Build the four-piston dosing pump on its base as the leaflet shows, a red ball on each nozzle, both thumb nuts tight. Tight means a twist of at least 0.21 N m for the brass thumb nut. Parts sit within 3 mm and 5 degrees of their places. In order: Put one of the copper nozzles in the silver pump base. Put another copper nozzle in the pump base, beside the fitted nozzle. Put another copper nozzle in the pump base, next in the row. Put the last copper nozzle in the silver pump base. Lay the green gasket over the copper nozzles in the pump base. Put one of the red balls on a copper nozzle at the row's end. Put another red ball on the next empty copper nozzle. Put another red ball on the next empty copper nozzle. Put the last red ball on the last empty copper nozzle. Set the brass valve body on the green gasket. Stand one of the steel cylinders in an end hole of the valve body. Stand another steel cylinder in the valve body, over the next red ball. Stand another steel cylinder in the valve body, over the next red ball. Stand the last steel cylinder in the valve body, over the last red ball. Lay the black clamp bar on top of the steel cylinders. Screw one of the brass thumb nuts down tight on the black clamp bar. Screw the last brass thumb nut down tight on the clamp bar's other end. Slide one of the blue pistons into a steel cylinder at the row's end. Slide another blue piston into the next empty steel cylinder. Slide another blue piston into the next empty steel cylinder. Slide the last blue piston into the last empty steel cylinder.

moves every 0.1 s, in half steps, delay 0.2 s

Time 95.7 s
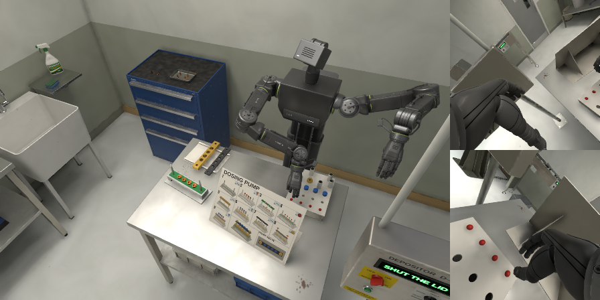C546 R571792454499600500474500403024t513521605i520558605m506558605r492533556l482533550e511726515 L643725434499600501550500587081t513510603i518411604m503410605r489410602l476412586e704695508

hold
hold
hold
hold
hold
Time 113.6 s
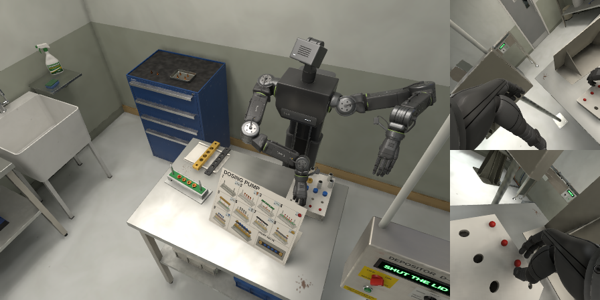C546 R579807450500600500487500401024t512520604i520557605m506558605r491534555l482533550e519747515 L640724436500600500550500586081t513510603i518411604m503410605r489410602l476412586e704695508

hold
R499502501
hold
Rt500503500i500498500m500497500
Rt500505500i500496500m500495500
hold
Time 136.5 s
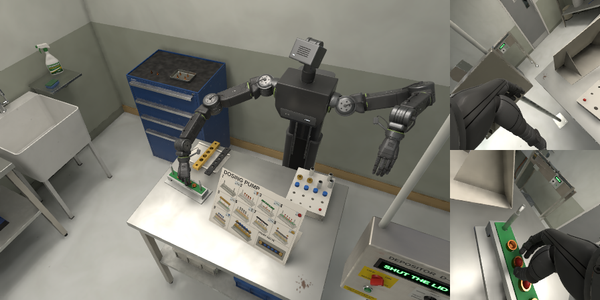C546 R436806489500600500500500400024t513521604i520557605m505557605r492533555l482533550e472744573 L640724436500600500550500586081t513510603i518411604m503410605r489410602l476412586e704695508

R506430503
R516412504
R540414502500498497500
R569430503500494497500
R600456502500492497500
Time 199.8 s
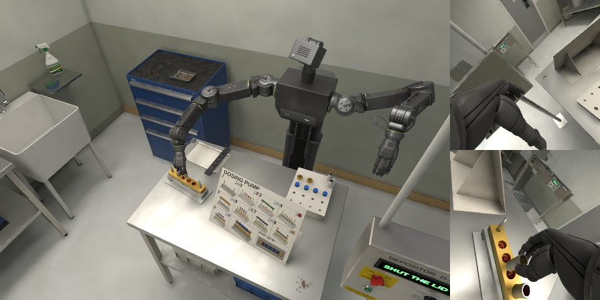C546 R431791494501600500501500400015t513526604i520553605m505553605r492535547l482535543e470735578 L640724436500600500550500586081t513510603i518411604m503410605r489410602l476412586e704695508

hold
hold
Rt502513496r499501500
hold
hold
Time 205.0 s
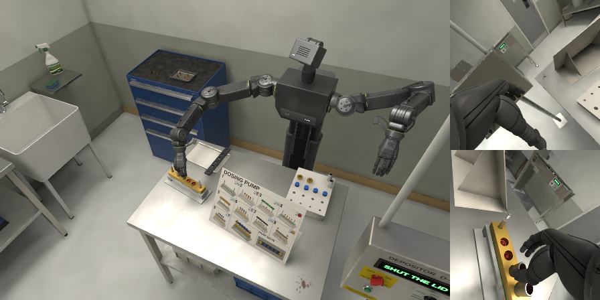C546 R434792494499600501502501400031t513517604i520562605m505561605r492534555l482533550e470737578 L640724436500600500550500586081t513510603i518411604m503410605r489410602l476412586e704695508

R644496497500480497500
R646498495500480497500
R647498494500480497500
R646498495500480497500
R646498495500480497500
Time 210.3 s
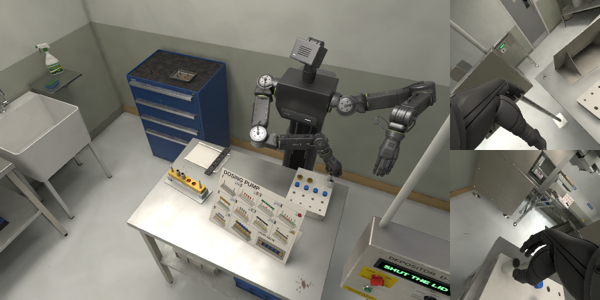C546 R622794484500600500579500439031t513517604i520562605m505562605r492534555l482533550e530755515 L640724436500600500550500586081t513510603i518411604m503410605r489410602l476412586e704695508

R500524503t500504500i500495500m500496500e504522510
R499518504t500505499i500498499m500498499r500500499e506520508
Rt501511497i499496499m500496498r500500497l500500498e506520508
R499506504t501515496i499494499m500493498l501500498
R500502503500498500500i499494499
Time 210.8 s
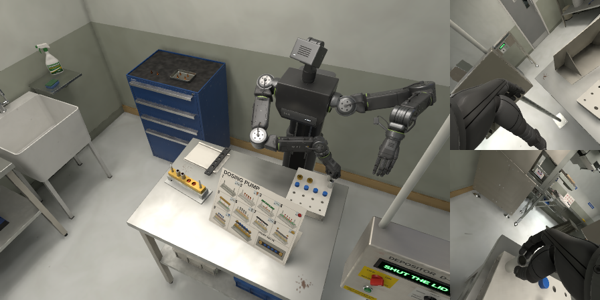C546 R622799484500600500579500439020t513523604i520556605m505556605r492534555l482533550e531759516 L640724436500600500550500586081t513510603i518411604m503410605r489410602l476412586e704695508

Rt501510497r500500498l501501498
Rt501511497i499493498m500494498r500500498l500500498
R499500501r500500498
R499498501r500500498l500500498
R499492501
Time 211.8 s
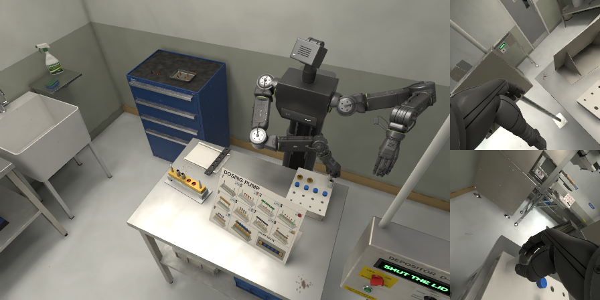C546 R622796484500600501579500439015t513526604i520554605m505554604r492534549l482534544e531760517 L640724436500600500550500586081t513510603i518411604m503410605r489410602l476412586e704695508

R393480505500512500500e406478523
R371488504500514500500
R362492506501516501500r499501499
R359494506501516501500
R360496507501516501500
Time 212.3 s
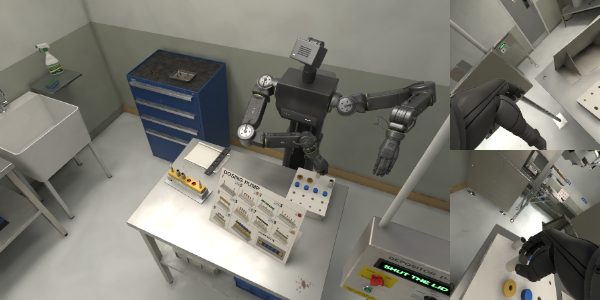C546 R603791485501600500574500433015t513526604i520554605m505554604r492535548l482535543e516756520 L640724436500600500550500586081t513510603i518411604m503410605r489410602l476412586e704695508

R362496506501516501500
R362498506501518501500
R362498506500518500500e411476587
R360498507500516500500
R359496506500516500500
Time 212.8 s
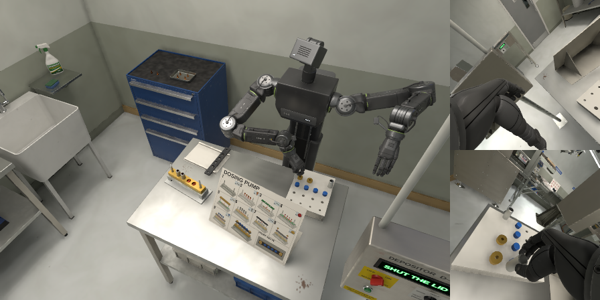C546 R574790485500600501566500425015t513526604i520554605m505554604r491536547l482535543e494754535 L640724436500600500550500586081t513510603i518411604m503410605r489410602l476412586e704695508

R360496507501516501500
R362496506501518501500
R362496506501518501500
R360496505499516501500
R362496506499516501500
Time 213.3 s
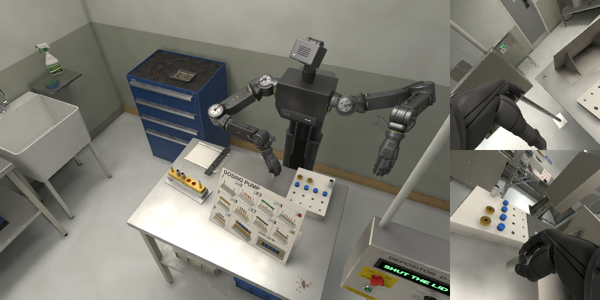C546 R546790486501600501556500417015t513526604i520554605m505554604r491536547l482535543e479749554 L640724436500600500550500586081t513510603i518411604m503410605r489410602l476412586e704695508

R362496506500516500500
R362496506500518500500e479470568
R362496506500518500500
R362496506499518501500
R362496506499516501500
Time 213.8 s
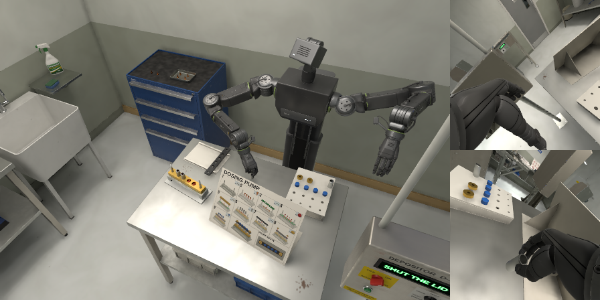C546 R520790486501600501547500412015t513526604i520554605m505554604r491536547l482535543e472743571 L640724436500600500550500586081t513510603i518411604m503410605r489410602l476412586e704695508

R362496506499516501500
R362496506501516501500
R362496506501516501500
R364496506500516500500
R364496506499518501500
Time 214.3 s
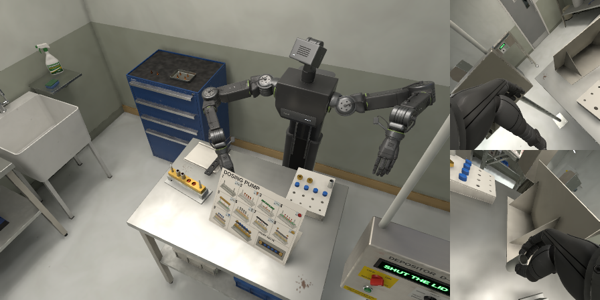C546 R488789487501600501536501407015t513526604i520554605m505554604r491536547l482535543e470740581 L640724436500600500550500586081t513510603i518411604m503410605r489410602l476412586e704695508

R364496506499518501500e498492493
R362496506500518503500
R363496505500516503500
R370498506500516503500
R381500506499516501500
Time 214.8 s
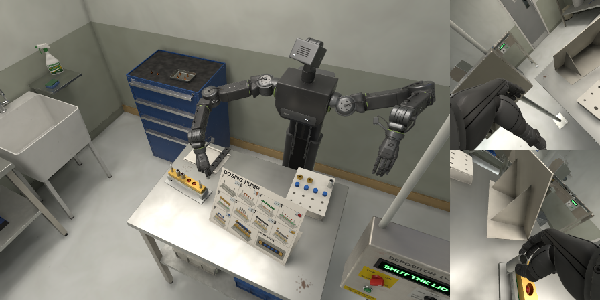C546 R460789488501600501524501403015t513526604i520554605m505554604r491536547l482535543e470739581 L640724436500600500550500586081t513510603i518411604m503410605r489410602l476412586e704695508

R404510505499514501500
R428520503500510503500t500512496i500495498
R453524502500508503500
R473522502
R487514502
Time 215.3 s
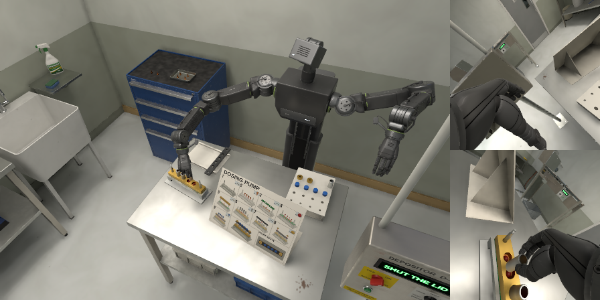C546 R438791489501600501515501401015t513526604i520554604m505554604r491536547l482535543e471740574 L640724436500600500550500586081t513510603i518411604m503410605r489410602l476412586e704695508

hold
hold
hold
hold
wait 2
R504498498
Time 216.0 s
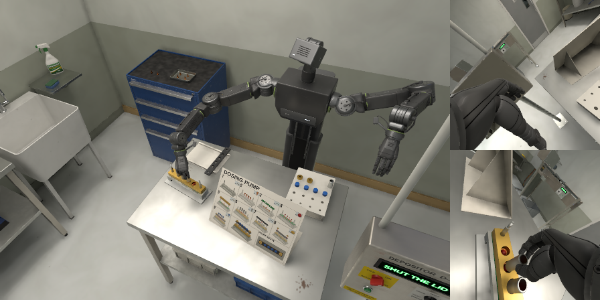C546 R435793488500600501513501401015t512527604i520554604m505554605r491536547l482535543e472741572 L640724436500600500550500586081t513510603i518411604m503410605r489410602l476412586e704695508

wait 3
R503498503
hold
Rt502512496i499495499
hold
hold
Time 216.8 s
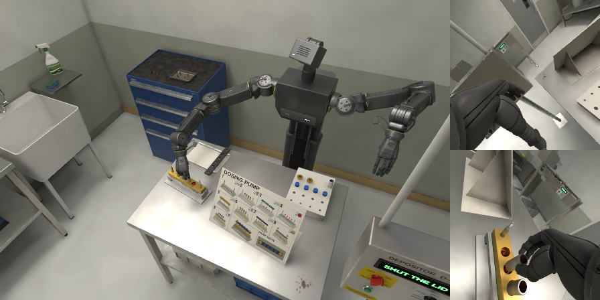C546 R436793488500600501513501401015t512527604i520554604m505554605r491536547l482535543e472741571 L640724436500600500550500586081t513510603i518411604m503410605r489410602l476412586e704695508

hold
hold
R502498507496500502500
R500500511493500502500
R500500511493500502500
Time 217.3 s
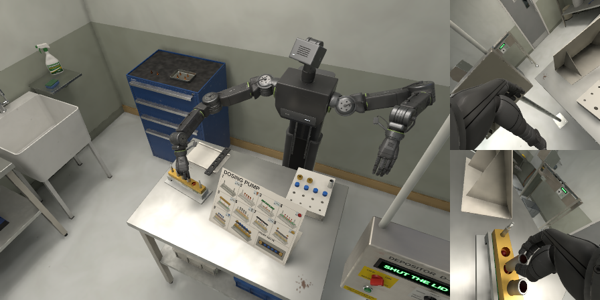C546 R436793488500600501513501401015t513527603i520555605m505554605r491536547l482535543e472741572 L640724436500600500550500586081t513510603i518411604m503410605r489410602l476412586e704695508

R500500508
R502502504
R501506501
R501508501
R501510501
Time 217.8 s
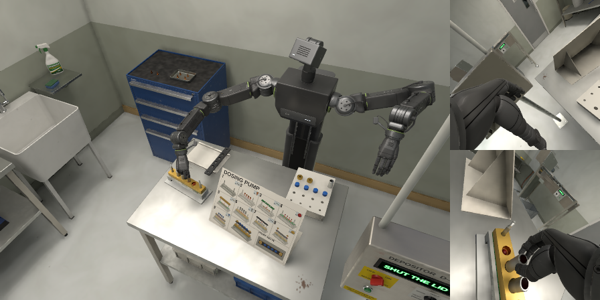C546 R436794489499600497513497401015t513527603i520555605m505554605r491536547l482535543e471742574 L640724436500600500550500586081t513510603i518411604m503410605r489410602l476412586e704695508

hold
hold
R501500501
hold
hold
hold
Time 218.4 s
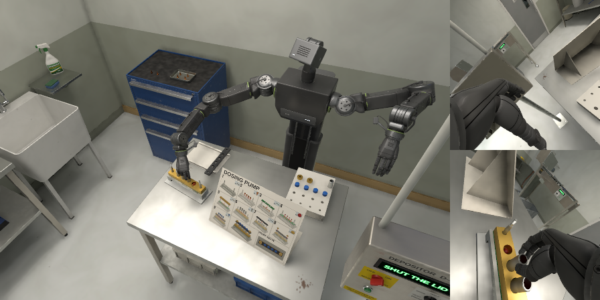C546 R436796489499600497513497401015t513527603i520555605m505554605r491536547l482535543e471743574 L640724436500600500550500586081t513510603i518411604m503410605r489410602l476412586e704695508

R500502503
R500508503
R502510504
R503508503t501508498i499495499m500496499
Rt500503500i500498500m500498500
Rt500499500i500501500m500501500
R501500501t500499500i500502500
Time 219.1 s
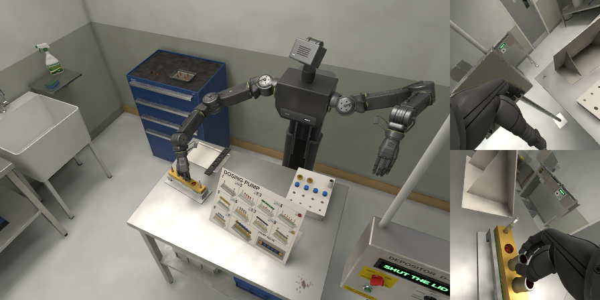C546 R436797489499600497513497401015t513527603i520555605m505554605r491536547l482535543e472744574 L640724436500600500550500586081t513510603i518411604m503410605r489410602l476412586e704695508

Rt500499500i500503500m500502500
Rt500498500i500503500m500503500
Rt500495500i500504500m500505500r500500501l500500501
Rt500494500r500499504l500499503
Rt500495500m500503500r500499503
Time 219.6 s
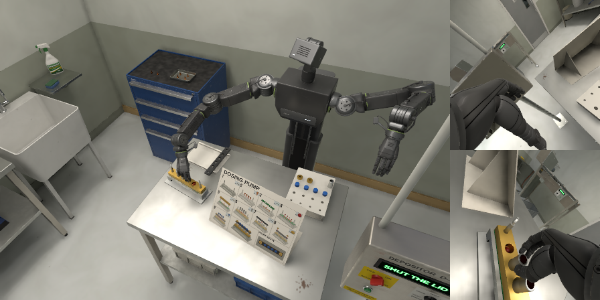C546 R436798489499600497513497401020t513524604i521558605m505556605r491536547l482535543e472744574 L640724436500600500550500586081t513510603i518411604m503410605r489410602l476412586e704695508

Ri500501500m500502500r500499506l501499504
Rt500498500l501499503
Ri499501500l501499503
Rr500500502
Rl500500501
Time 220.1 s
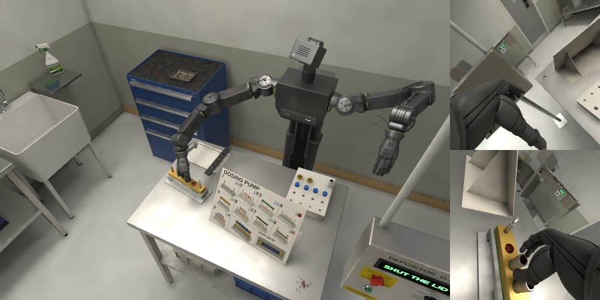C546 R436798489499600497513497401030t513518604i521561605m505561605r491534553l482533548e472744574 L640724436500600500550500586081t513510603i518411604m503410605r489410602l476412586e704695508

Rl500500501
R500490503
R503480503
R513468504
R530464504500498500500
R560470504500494500500e494480538
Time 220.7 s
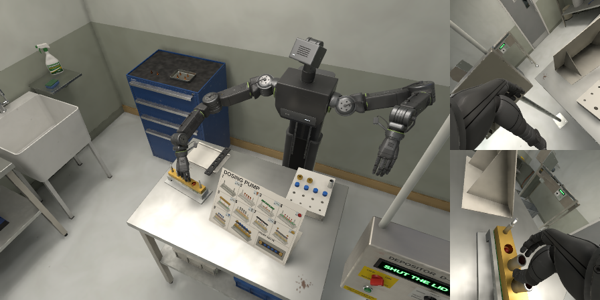C546 R436796489499600497513497401031t513517604i520561605m505562605r491534555l482533550e472743574 L640724436500600500550500586081t513510603i518411604m503410605r489410602l476412586e704695508

R592480505500488500500e494480547
R622490509500486500500
R639494508501484499500
R646496509501482499500
R649498509500482497500
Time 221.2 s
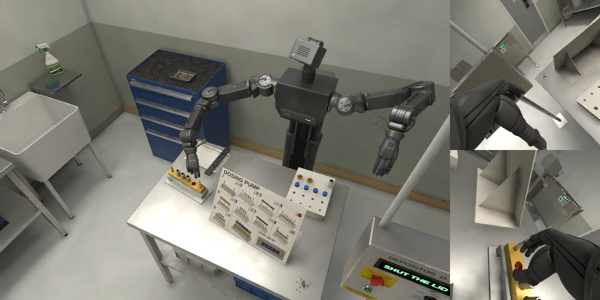C546 R449791490498600497518498402031t513517604i520561605m505562605r491534555l482533550e470740582 L640724436500600500550500586081t513510603i518411604m503410605r489410602l476412586e704695508

R649498509500482497500
R650498511500482497500
R649498509501482499500
R649498509501482499500
R649498507501482499500e501506470
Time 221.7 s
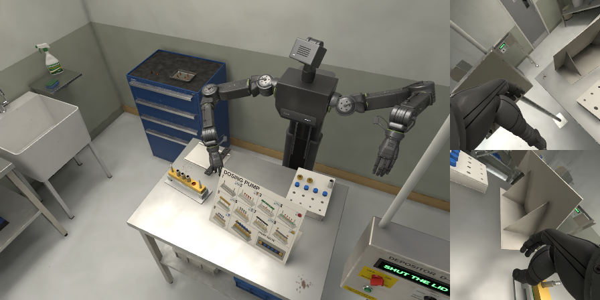C546 R482791492499600497531498405031t513517604i520561605m505562605r491534555l482533550e470739588 L640724436500600500550500586081t513510603i518411604m503410605r489410602l476412586e704695508

R649496504501482499500
R649496501501482499500
R647496499501482499500
R646498495501482499500
R646496492500482497500
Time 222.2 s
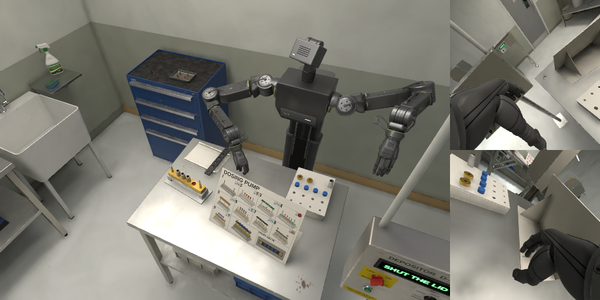C546 R509791492499600498541499409031t513517604i520561605m505562605r491534555l482533550e470741582 L640724436500600500550500586081t513510603i518411604m503410605r489410602l476412586e704695508

R645496490500482497500
R645496487500482500500
R644496483500482500500e545526386
R644496480500482500500
R644496477500482500500
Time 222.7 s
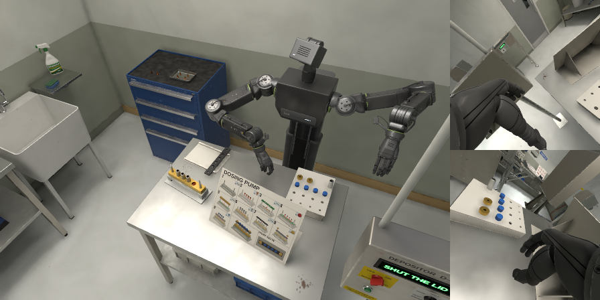C546 R542790490500600499554499416031t513517604i520561605m505562605r491534555l482533550e475748564 L640724436500600500550500586081t513510603i518411604m503410605r489410602l476412586e704695508

R644496474500482500500
R644496474499482499500
R642496473499482499500
R642496473499482499500
R642496473499484499500
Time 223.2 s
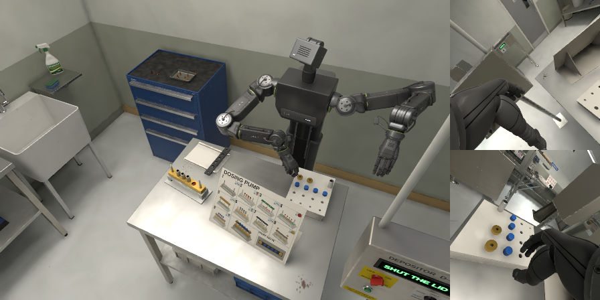C546 R572790484499600500564500423031t513517604i520561605m505562605r491534555l482533550e489753539 L640724436500600500550500586081t513510603i518411604m503410605r489410602l476412586e704695508

R642496473499484499500e614500418
R641496471501484499500
R634498473499484499500
R624500475499484499500
R601510481499486499500
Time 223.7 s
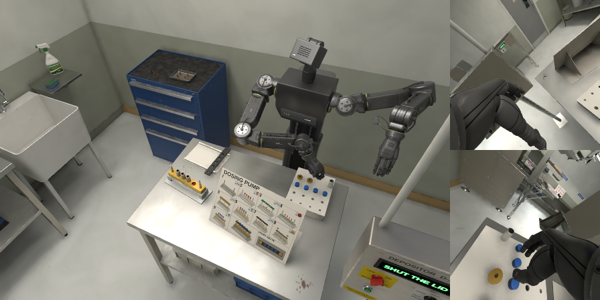C546 R601789477500600501573501431031t513517604i520561605m505562605r491534555l482533550e512754521 L640724436500600500550500586081t513510603i518411604m503410605r489410602l476412586e704695508

R576520487499488499500
R549524495499492499500
R528522497
R514516500
hold
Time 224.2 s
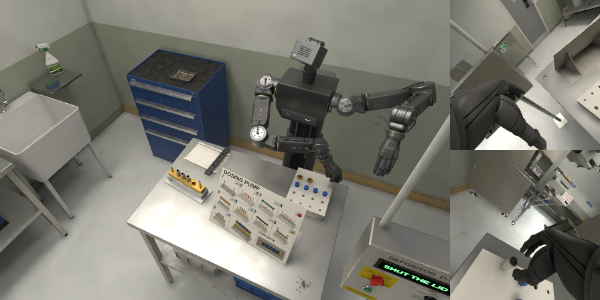C546 R620793474500600501578501438031t513517604i520561605m505562605r491534555l482533550e530754514 L640724436500600500550500586081t513510603i518411604m503410605r489410602l476412586e704695508

R500502503
hold
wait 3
R496498504
hold
hold
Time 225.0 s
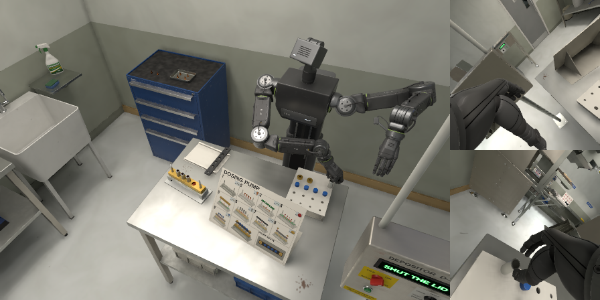C546 R621794473500600500579500438031t513517604i520561605m505562605r491534555l482533550e532755514 L640724436500600500550500586081t513510603i518411604m503410605r489410602l476412586e704695508

hold
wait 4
R500512503500498500500
R499524504t500502500i500499500m500498500
R499528504t500507500i500493500m500492500
R499524504m500494501
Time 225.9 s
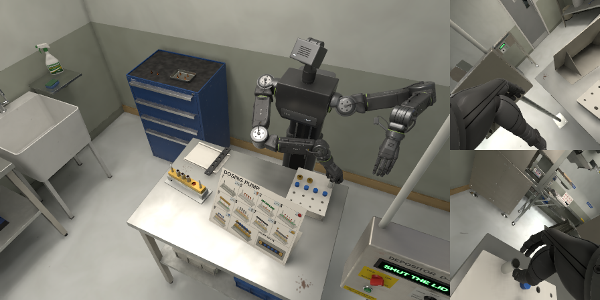C546 R620795474500600500579500438031t513517604i520561605m505562605r491534555l482533550e532756514 L640724436500600500550500586081t513510603i518411604m503410605r489410602l476412586e704695508

R499518504t500504500i500499500m500499500
R500510503t500499500i501500500m500499500
R500506503t500503500i500496500m500495499
Ri500496500m500495500
Ri500496500m500496500
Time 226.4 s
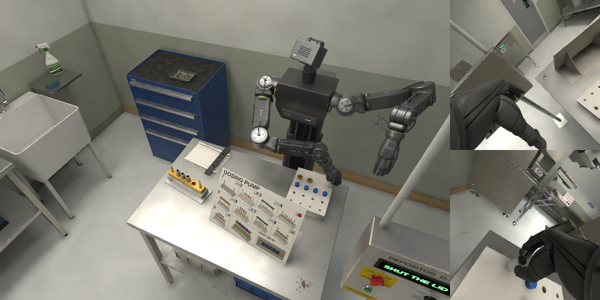C546 R620799474500600500579500439021t513523604i520557605m505557605r491534555l482533550e532758516 L640724436500600500550500586081t513510603i518411604m503410605r489410602l476412586e704695508

Rt500501500i500499500m501500500
Rt501507498i499497499m500498498r500500499l500500499
R499496501t501513496i499495498m500495497r500500497l501500498
R499490501t501515495i499494498m499494497
R497480503t501514496i499493498m500493498l501501498
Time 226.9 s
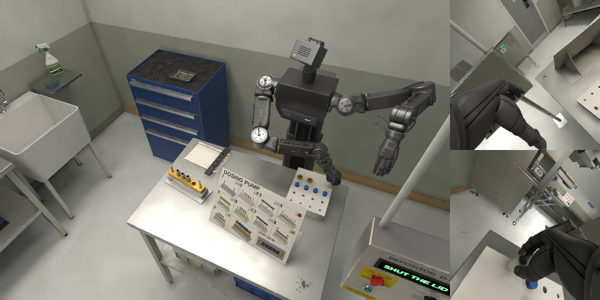C546 R620800474500600500579500439017t513523604i520554605m506553605r491534555l482533550e532758516 L640724436500600500550500586081t513510603i518411604m503410605r489410602l476412586e704695508

R490466504r500500498l501500498
R478456509500502500500r500500498
R451456514500506500500r500500498l500500498e452478504
R420464520500510500500e424484516
R389476524500514500500r500500498l500500498e402490531
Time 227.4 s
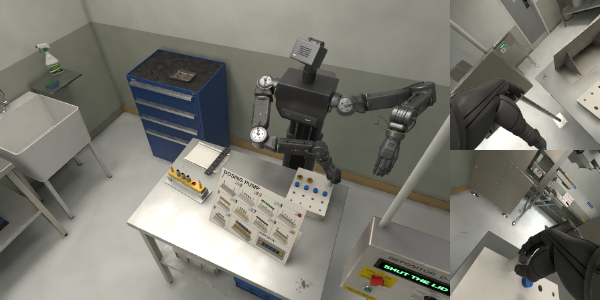C546 R620796474500600500579500439015t513525604i520554605m506552605r491534552l483533547e530756515 L640724436500600500550500586081t513510603i518411604m503410605r489410602l476412586e704695508

R371486528500516500500e386496546
R361490530500516500500
R358492530501516501500r500501498l500501499
R359494532501518501500
R359494532503518500500
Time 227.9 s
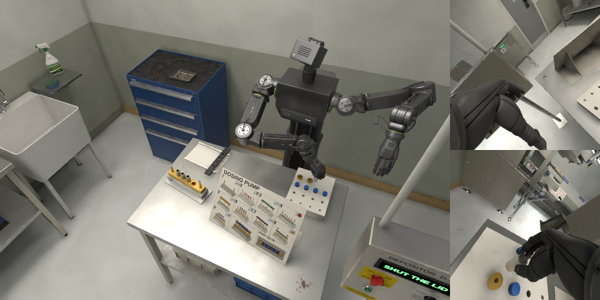C546 R598790478501600499573499432015t513525604i520554605m506552605r492534549l482533544e511754522 L640724436500600500550500586081t513510603i518411604m503410605r489410602l476412586e704695508

R359494532503518500500
R358494530501516501500
R358494527501516501500e415472601
R358494524501518501500e423470604
R358494522501518501500e432464603
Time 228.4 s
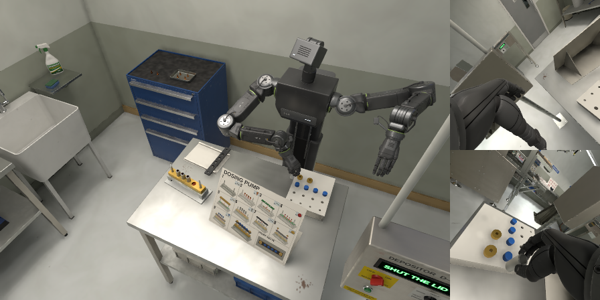C546 R569789484501600500564499423015t513525604i520554605m506552605r492535548l482534544e489753540 L640724436500600500550500586081t513510603i518411604m503410605r489410602l476412586e704695508

R358494519500518500500
R357492516500518500500
R357492513500518500500
R359492509500518500500
R357494505500518500500
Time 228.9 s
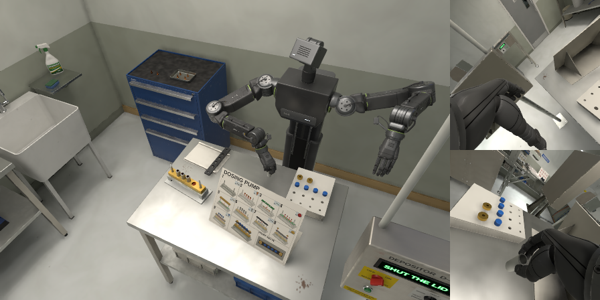C546 R540788487501600500554500416015t513525604i520554605m506552605r492535548l482534544e475746561 L640724436500600500550500586081t513510603i518411604m503410605r489410602l476412586e704695508

R359494503501518501500
R357492499501518501500
R360492496500518503500
R358492492499518501500
R360492490499518501500
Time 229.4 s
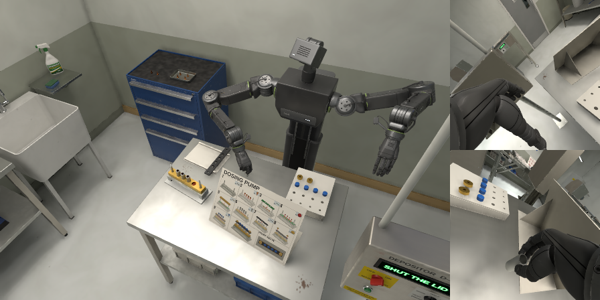C546 R510787488501600501543500410015t513525604i520554605m506552605r492535548l482534544e471741577 L640724436500600500550500586081t513510603i518411604m503410605r489410602l476412586e704695508

R358494492499518501500e497486509
R360492490499518501500
R360494490499518501500
R358494489500518500500
R360496490500518500500
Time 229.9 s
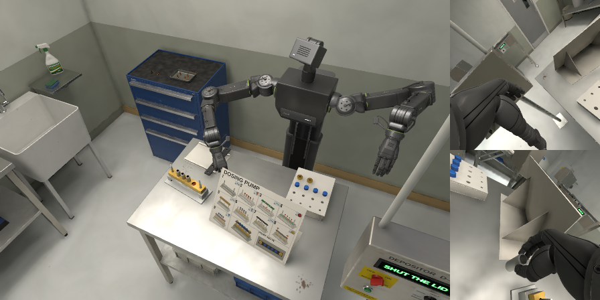C546 R481786486501600500531500405015t513525604i520554605m506552605r492535548l482534544e470739581 L640724436500600500550500586081t513510603i518411604m503410605r489410602l476412586e704695508

R370504492500516503500
R385516493500516503500
R409530496500514503500
R434538500500512503500
R458536501500508503500
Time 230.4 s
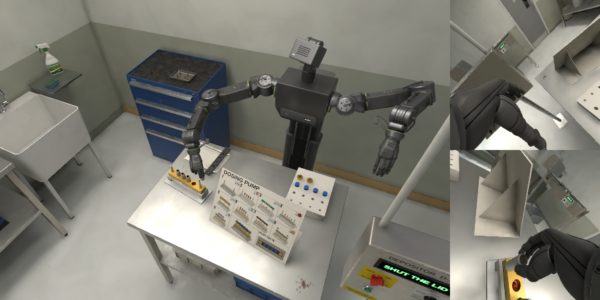C546 R453786483501600500520500402015t513525604i520554605m506552605r492535548l482534544e471739575 L640724436500600500550500586081t513510603i518411604m503410605r489410602l476412586e704695508

R473528502500506503500
R487518502
hold
hold
hold
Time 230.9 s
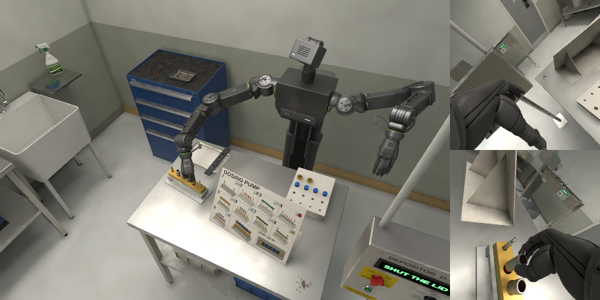C546 R443793483501600500514500401015t513525604i520554605m506552605r492535548l482534544e472742571 L640724436500600500550500586081t513510603i518411604m503410605r489410602l476412586e704695508

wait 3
R504498501
hold
R504498501
hold
hold
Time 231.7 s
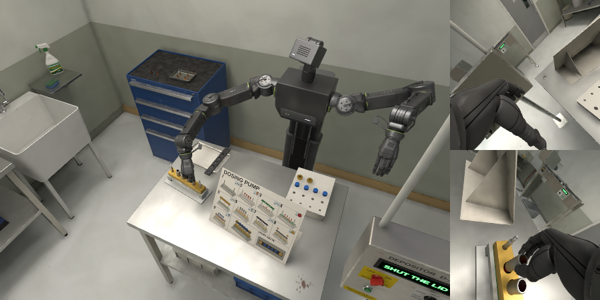C546 R443793483500600500513500401015t513525604i520554605m506552605r492535548l482534544e472742571 L640724436500600500550500586081t513510603i518411604m503410605r489410602l476412586e704695508

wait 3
Rt501513496i499494498r500501499l500501499
Rm499493496
hold
hold
R499498504497500500500
R499500507
R499502507
